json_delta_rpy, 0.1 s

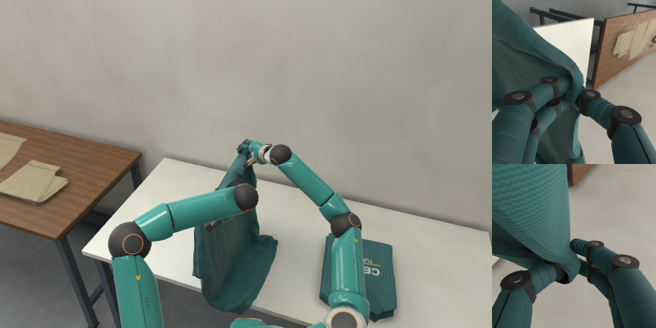R 739 -170 492, 85 27 -45, 31 43 85, 0, tips 0 -8 146, 12 4 148, -12 4 147. L 451 44 489, 59 39 -71, 44 59 68, 0, tips 0 4 147, 12 -7 147, -12 -5 148. Base. Camera -402 175 1319, 77 -24 -60, -28 -96 2

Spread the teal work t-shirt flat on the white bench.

{"right": {"position": {"x": 4.0, "y": 4.8, "z": -6.8}, "rotation": {"roll": -0.3, "pitch": 0.6, "yaw": -0.4}}, "left": {"position": {"x": 4.6, "y": 5.4, "z": -6.2}, "rotation": {"roll": -0.2, "pitch": 0.5, "yaw": 0.6}}}
